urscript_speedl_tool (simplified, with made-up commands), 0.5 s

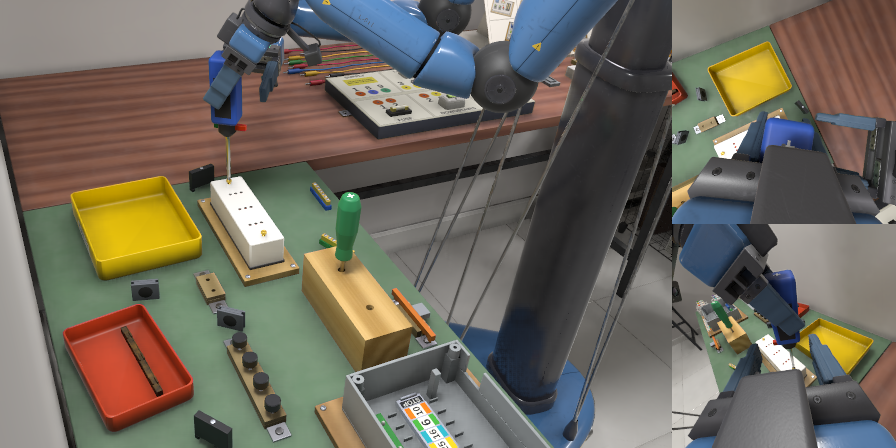R -120 478 1058, -14 26 -96, -99 0 15, 68. L -145 459 1002, -50 87 7, 15 1 99, 46. Base. Camera 684, 4 57 82, 100 -8 0

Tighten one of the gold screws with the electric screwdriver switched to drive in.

right: speedl(in_tool([0.000, 0.000, 0.000, 0.00, 0.00, 0.00]), a=5)
right: rq_move(70)
left: speedl(in_tool([-0.008, -0.002, 0.015, 0.00, 0.00, 0.00]), a=5)
left: rq_move(156)
set_base([0.000, 0.000, 0.000])
